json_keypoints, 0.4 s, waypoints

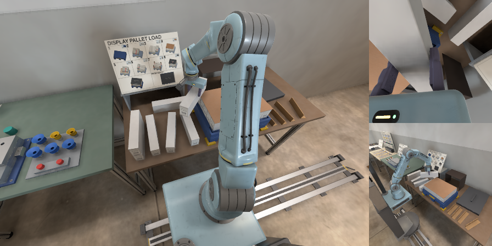R 575 -40 263, 1 1 -100, 68 73 2, 49. Base. Camera 11 163 770, 57 -17 -80, -29 -96 0
{"arm": {"points": [573.6, -41.2, 382.9, 551.5, -65.0, 262.4, 598.2, -14.9, 263.4]}, "base": [0.0, 0.0, 0.000]}

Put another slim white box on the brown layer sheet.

{"arm": {"points": [602.5, -180.8, 408.0, 577.7, -192.8, 287.6, 630.6, -166.7, 288.5]}, "base": [0.0, -0.3, 0.000]}
